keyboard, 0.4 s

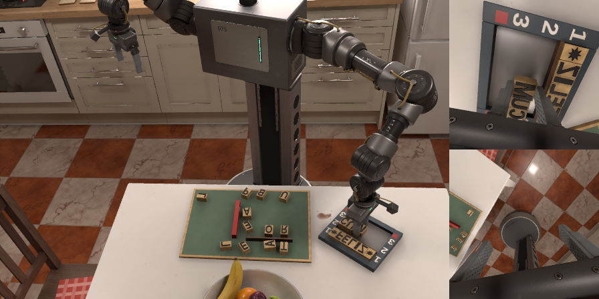R -407 807 1383, 0 100 0, -66 0 75, 110. L 308 1206 939, 1 100 1, -69 1 -72, 35. Camera 1999, -7 66 74, 99 10 0

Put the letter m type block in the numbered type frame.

L> a2 f10 w2 x6
